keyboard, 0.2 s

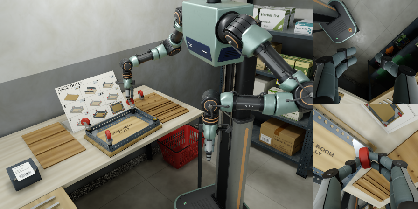R -223 759 1572, -1 100 0, 12 0 99, 15, tips 0 -17 145, 12 13 145, -12 17 146. L 173 678 864, 0 100 0, -21 0 -98, 39, tips 0 29 145, 12 -27 146, -12 -27 146. Base. Camera 895, -3 46 89, 100 6 0

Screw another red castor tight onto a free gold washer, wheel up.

R> x15 thumb 0 -11 7 index 0 6 3 middle 0 10 5
